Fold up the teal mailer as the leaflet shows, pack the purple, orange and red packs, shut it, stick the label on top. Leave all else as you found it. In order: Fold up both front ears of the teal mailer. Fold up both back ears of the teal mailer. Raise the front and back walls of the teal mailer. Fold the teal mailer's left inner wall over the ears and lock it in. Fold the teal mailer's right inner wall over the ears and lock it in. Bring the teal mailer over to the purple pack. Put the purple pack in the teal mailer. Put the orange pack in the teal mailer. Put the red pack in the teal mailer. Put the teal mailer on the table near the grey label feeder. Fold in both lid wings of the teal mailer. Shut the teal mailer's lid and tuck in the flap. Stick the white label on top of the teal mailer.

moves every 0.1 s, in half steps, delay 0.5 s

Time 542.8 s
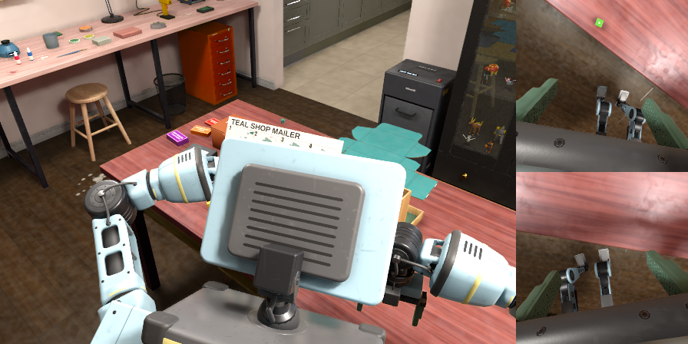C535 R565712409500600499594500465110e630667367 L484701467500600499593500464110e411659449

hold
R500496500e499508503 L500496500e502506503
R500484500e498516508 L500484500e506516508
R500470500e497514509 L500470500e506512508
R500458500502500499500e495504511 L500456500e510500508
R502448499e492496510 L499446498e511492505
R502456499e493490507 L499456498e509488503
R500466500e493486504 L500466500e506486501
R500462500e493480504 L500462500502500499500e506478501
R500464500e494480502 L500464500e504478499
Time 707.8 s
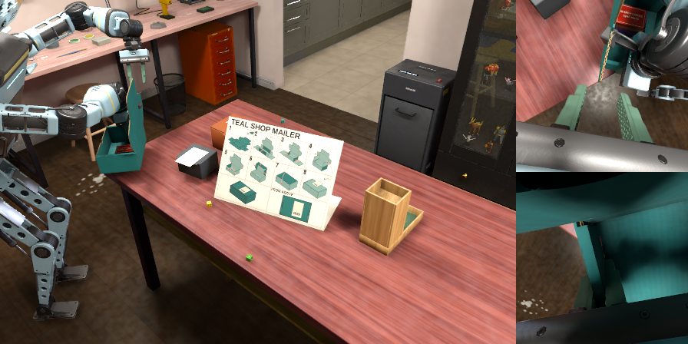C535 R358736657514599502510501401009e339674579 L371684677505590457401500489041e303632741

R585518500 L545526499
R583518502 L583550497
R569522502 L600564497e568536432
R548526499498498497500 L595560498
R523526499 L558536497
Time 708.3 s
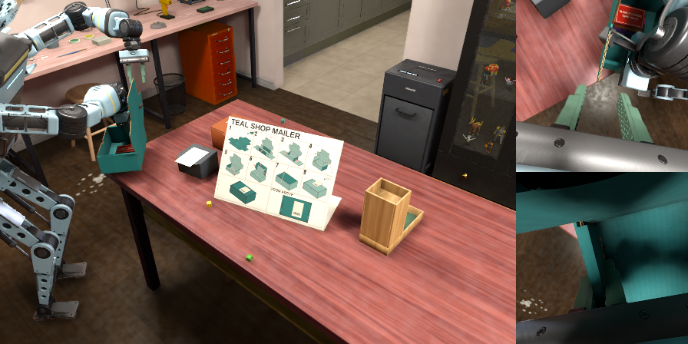C535 R360736658514599502511500401009e338674580 L370684677505590457401500489041e302632741

R506528498499500498519 L521514498500498500500
R500514500
hold
L500502500
hold
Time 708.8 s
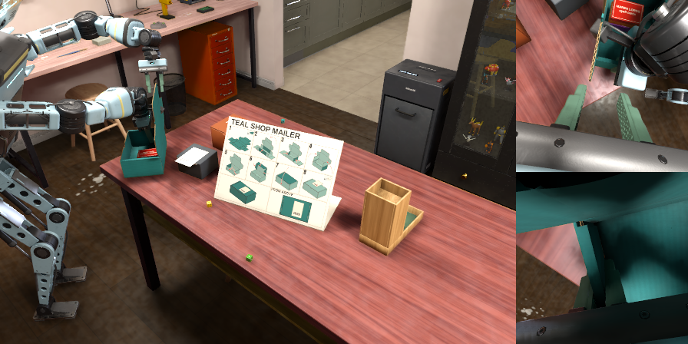C535 R379742658514599503512501401009e334674590 L390695677505590457401500489041e316639727

hold
hold
hold
R500460500
R500420500
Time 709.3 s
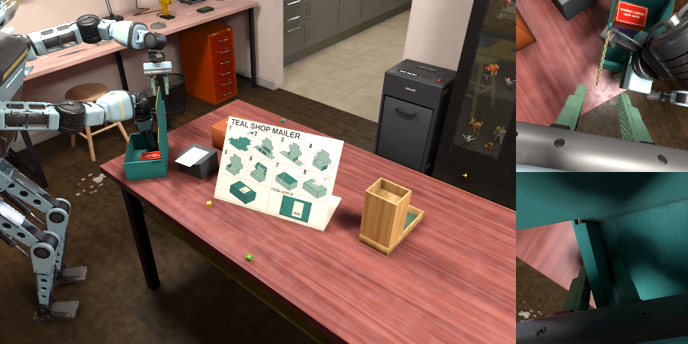C535 R380746658515599502512500401028e332676592 L393697677505590457401500488041e318641725

R501404494e531452471
R497414485
R493438451
R488462419
R484480395
R481484387501500502500e520496373
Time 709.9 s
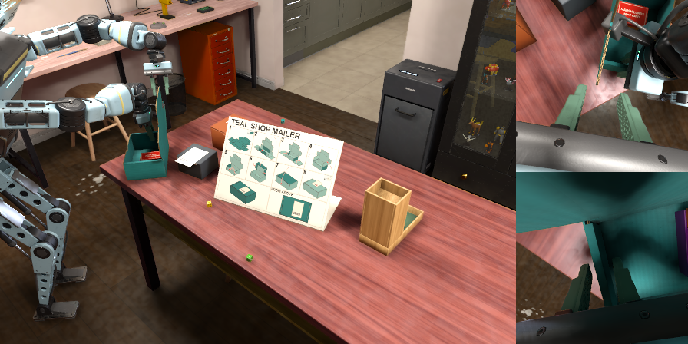C535 R380735658515599502512500401028e335672589 L393697677505590457401500488041e318641725

R482488384501496502500e509494371
R486486384503490501504e497496371
R493482386509476499500e484496366
R503480387515460497503e471496358
R511478398519448497500e462496369
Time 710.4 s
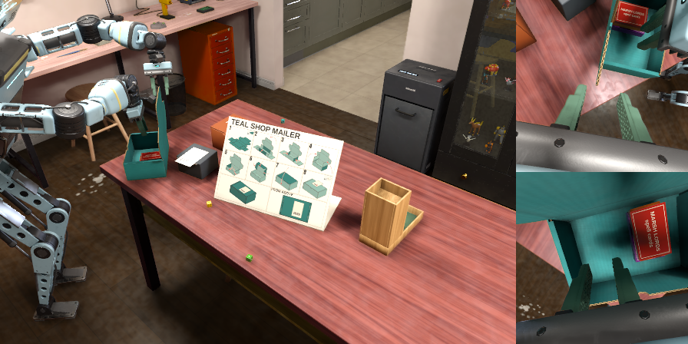C535 R377722639515599502512500401028e343666568 L393697676505590457401500488041e318641725

R515478412519442497503
R519476422521440495500
R519478424521440495500
R526480432520442491500
R532480444523442487503
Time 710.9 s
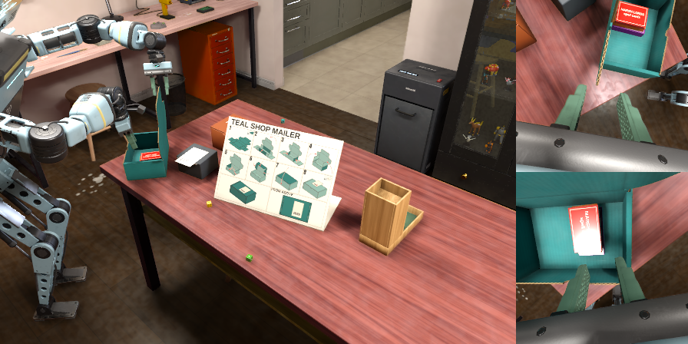C535 R375717609515598515534509406034e341665531 L393697677505590457401500488041e318641725

R541482460525444483500
R552484477527446479500
R558486490528448476500
R561488497528450474500
R562488499527452472500
